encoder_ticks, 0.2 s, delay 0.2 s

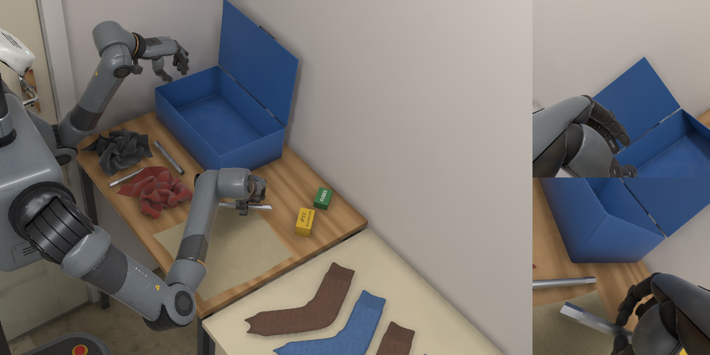R joints 29 30 -40 100 30 -63 12, 609 -68 845, 7 -4 -100, 80 60 3, 2, tips 17 31 107, 25 56 109, 6 44 66, -13 42 58. L joints 25 13 -7 134 -1 -103 21, 547 216 1115, 33 1 -94, -94 -7 -33, 24, tips 17 -26 123, 25 -67 125, 6 -67 124, -14 -67 121. Torso joints 655. Base. Camera -135 -1134 2242, 43 57 -70, 84 -54 7
2379,2391,1592,3182,2391,1334,2188,2,17,31,107,25,56,109,6,44,66,-13,42,58,2337,2196,1966,3572,2037,881,2285,24,17,-26,123,25,-67,125,6,-67,124,-14,-67,121,655,0,0,2048

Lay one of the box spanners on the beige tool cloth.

2289,2388,1595,3277,2217,1257,2360,1,18,34,106,25,52,108,6,44,66,-13,41,59,2336,2196,1966,3572,2036,881,2285,24,17,-26,123,26,-67,125,6,-67,124,-14,-67,121,655,0,0,2048
